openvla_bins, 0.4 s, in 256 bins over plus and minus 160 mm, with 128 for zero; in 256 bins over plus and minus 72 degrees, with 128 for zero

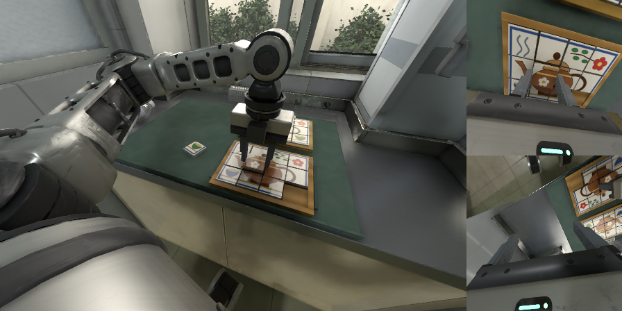R 285 -76 142, 0 74 67, -83 -38 42, 110. L 54 7 370, 0 74 67, 94 24 -26, 46. Base. Head 34 42. Camera 299, 0 -74 -67

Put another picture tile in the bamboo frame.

128 128 128 128 128 128 255 129 133 132 128 128 128 93 128 128 128 128 128
